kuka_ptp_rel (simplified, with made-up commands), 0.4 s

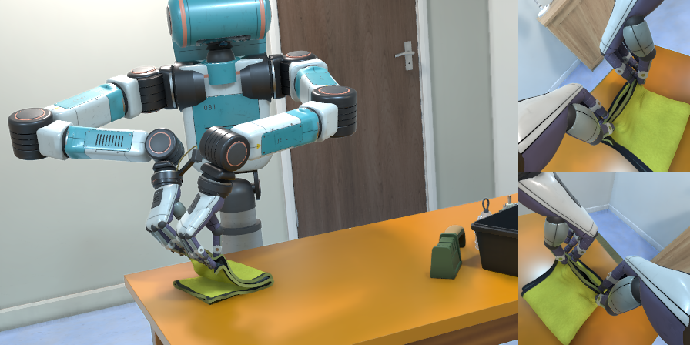R joints 85 47 -95 123 -132 77 -49, 500 -94 74, 3 45 -89, 75 -60 -28, 0, tips 15 41 123, 21 55 121, 4 49 123, -13 48 120, -28 50 106. L joints 86 12 -86 64 93 -71 -31, 591 -46 77, -9 27 -96, -13 95 28, 0, tips 17 -38 123, 22 -53 121, 5 -52 125, -13 -48 119, -27 -50 106. Torso joints 315. Camera 1951 49 507, -98 1 -20, 3 99 -10

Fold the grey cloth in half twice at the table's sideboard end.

R: PTP_REL {A1 -1.74, A2 0.95, A3 0.08, A4 -5.77, A5 4.48, A6 -5.08, A7 -5.12}
L: PTP_REL {A1 -0.80, A2 -5.88, A3 -2.17, A4 -8.41, A5 -2.67, A6 -0.40, A7 1.76}
